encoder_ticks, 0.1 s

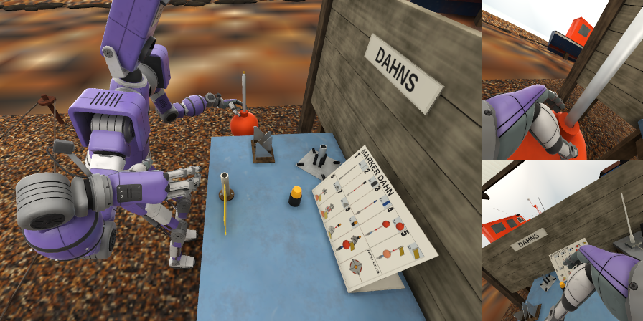R joints 12 56 83 115 114 -103 56, 263 -402 1281, 27 84 -47, 95 -31 0, 96, tips 15 -12 123, 21 106 124, 4 106 125, -13 107 122. L joints 14 22 39 75 74 -35 10, 452 520 814, 74 -44 -51, -50 -87 2, 73, tips 15 -3 124, 24 -91 125, 7 -91 126, -10 -40 66. Torso joints 474. Base. Camera 408 -766 1658, 2 71 -71, 100 -4 -2
2180,2680,2987,3358,3342,878,2683,96,15,-12,123,21,106,124,4,106,125,-13,107,122,2211,2294,2486,2903,2893,1651,2161,73,15,-3,124,24,-91,125,7,-91,126,-10,-40,66,474,0,0,2048

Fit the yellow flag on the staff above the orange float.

2180,2680,2987,3358,3342,878,2683,96,15,-12,123,21,106,124,4,106,125,-13,107,122,2164,2307,2519,2946,2911,1623,2181,73,15,-3,124,24,-91,125,6,-91,126,-10,-40,65,474,0,0,2048
